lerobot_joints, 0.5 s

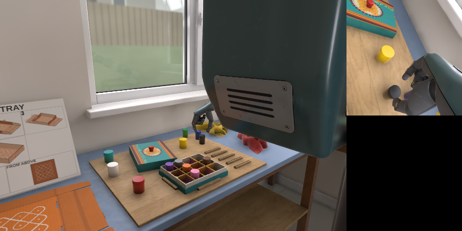R joints 50 55 -55 62 101 -55 -55, 610 -359 80, 0 2 -100, 71 70 1, 25, tips 15 19 124, 15 74 125, 7 44 74, -10 40 66, -21 39 59. Torso joints 703. Base. Camera -124 330 422, 78 -56 -26, -58 -81 -1
{"j1.pos": 49.8, "j2.pos": 54.8, "j3.pos": -54.8, "j4.pos": 61.9, "j5.pos": 101.1, "j6.pos": -55.1, "j7.pos": -55.1, "grip.pos": 26, "thumb_x.pos": 15.0, "thumb_y.pos": 19.0, "thumb_z.pos": 124.2, "index_x.pos": 15.3, "index_y.pos": 74.4, "index_z.pos": 125.1, "middle_x.pos": 6.7, "middle_y.pos": 43.6, "middle_z.pos": 73.8, "ring_x.pos": -9.7, "ring_y.pos": 40.2, "ring_z.pos": 65.6, "little_x.pos": -21.3, "little_y.pos": 38.9, "little_z.pos": 59.2, "t1.pos": 703.2, "forward.pos": 0.0, "left.pos": 0.0, "turn_left.pos": 0.0}

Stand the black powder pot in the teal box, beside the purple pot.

{"j1.pos": 49.7, "j2.pos": 53.9, "j3.pos": -54.8, "j4.pos": 60.2, "j5.pos": 100.9, "j6.pos": -55.0, "j7.pos": -56.4, "grip.pos": 26, "thumb_x.pos": 15.1, "thumb_y.pos": 18.8, "thumb_z.pos": 124.2, "index_x.pos": 15.4, "index_y.pos": 74.6, "index_z.pos": 125.1, "middle_x.pos": 6.7, "middle_y.pos": 43.6, "middle_z.pos": 73.9, "ring_x.pos": -9.7, "ring_y.pos": 40.2, "ring_z.pos": 65.6, "little_x.pos": -20.9, "little_y.pos": 38.9, "little_z.pos": 58.8, "t1.pos": 703.2, "forward.pos": 0.0, "left.pos": 0.0, "turn_left.pos": 0.0}
